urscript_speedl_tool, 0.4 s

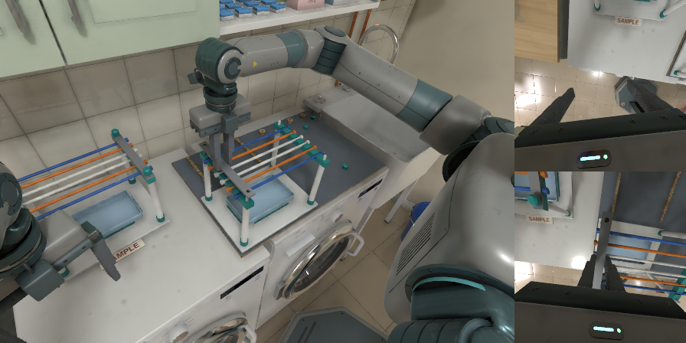R -54 484 521, 0 100 0, 79 0 61, 21. L -253 472 162, 0 100 0, 58 0 82, 128. Base. Camera 736, 5 70 71, 100 -7 0

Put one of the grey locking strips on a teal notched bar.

speedl(in_tool([-0.001, 0.001, 0.006, 0.00, 0.00, 0.00]), a=5) # right
rq_move(223) # right
speedl(in_tool([0.000, 0.000, 0.000, 0.00, 0.00, 0.00]), a=5) # left
rq_move(0) # left
set_base([0.000, 0.000, 0.000])
